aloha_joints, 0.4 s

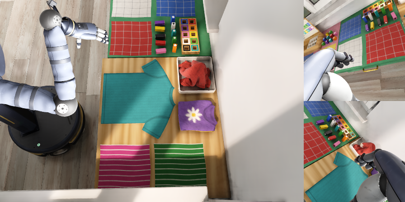R joints 67 32 -38 116 48 -115 51, 526 -163 1124, 0 0 -100, 100 0 0, 96, tips 15 -12 123, 21 106 124, 4 106 125, -13 107 122, -28 104 102. L joints 62 38 -39 129 50 -115 59, 474 165 1089, 0 0 -100, -100 0 0, 96, tips 15 12 123, 21 -106 124, 4 -106 125, -13 -107 122, -28 -104 102. Torso joints 704. Base. Camera 512 -830 1985, 15 34 -93, 92 -39 1
[1.081, 0.659, -0.688, 2.247, 0.880, -2.013, 1.031, 1.00, 0.015, 0.012, 0.123, 0.021, -0.106, 0.124, 0.004, -0.106, 0.125, -0.013, -0.107, 0.122, -0.028, -0.104, 0.102, 1.171, 0.558, -0.656, 2.026, 0.833, -2.014, 0.882, 1.00, 0.015, -0.012, 0.123, 0.021, 0.106, 0.124, 0.004, 0.106, 0.125, -0.013, 0.107, 0.122, -0.028, 0.104, 0.102, 0.704, 0.000, 0.000, 0.000]

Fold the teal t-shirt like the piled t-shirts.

[1.083, 0.656, -0.691, 2.245, 0.878, -2.014, 1.031, 1.00, 0.015, 0.012, 0.123, 0.021, -0.106, 0.124, 0.004, -0.106, 0.125, -0.013, -0.107, 0.122, -0.028, -0.104, 0.102, 1.169, 0.561, -0.654, 2.028, 0.834, -2.014, 0.882, 1.00, 0.015, -0.012, 0.123, 0.021, 0.106, 0.124, 0.004, 0.106, 0.125, -0.013, 0.107, 0.122, -0.028, 0.104, 0.102, 0.704, 0.000, 0.000, -0.221]
